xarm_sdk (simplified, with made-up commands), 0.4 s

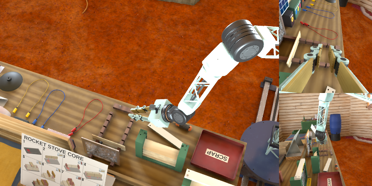R 900 457 212, 77 -9 -63, -3 -99 11, 20. Base. Camera 539 1312 1822, 20 -51 -84, -93 -36 0
arm.set_servo_cartesian([900.1, 457.4, 212.0, 170.1, -50.1, 6.1])
arm.set_gripper_position(97)
base.move(0.0, 0.0, 0.0)

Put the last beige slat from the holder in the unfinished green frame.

arm.set_servo_cartesian([960.6, 476.6, 198.1, 164.1, -43.5, 3.2])
base.move(0.2, 0.1, 0.0)
